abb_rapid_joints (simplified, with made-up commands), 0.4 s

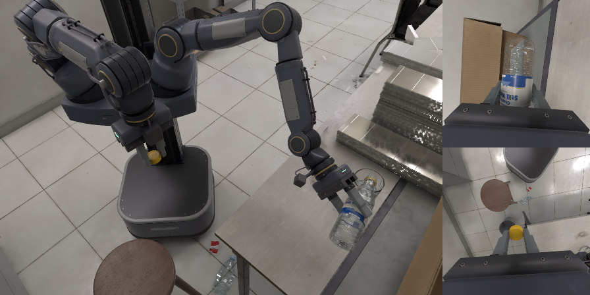R joints -41 67 4 35 -18 91 6, 518 171 293, 0 0 -100, -63 78 0, 30. L joints 59 55 24 78 -10 -27 67, 600 644 113, 80 47 -38, -27 -29 -92, 56. Torso joints 516. Camera 982 340 824, -67 -2 -75, 3 100 -6
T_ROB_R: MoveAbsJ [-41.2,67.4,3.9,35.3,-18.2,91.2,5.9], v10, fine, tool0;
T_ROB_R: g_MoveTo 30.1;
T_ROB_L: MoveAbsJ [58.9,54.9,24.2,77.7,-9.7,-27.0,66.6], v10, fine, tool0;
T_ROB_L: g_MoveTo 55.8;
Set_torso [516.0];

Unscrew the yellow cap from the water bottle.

T_ROB_R: MoveAbsJ [-41.2,67.3,3.9,35.4,-18.2,91.2,5.9], v10, fine, tool0;
T_ROB_R: g_MoveTo 0.0;
T_ROB_L: MoveAbsJ [58.9,54.7,24.3,77.8,-9.1,-27.1,66.9], v10, fine, tool0;
T_ROB_L: g_MoveTo 51.7;
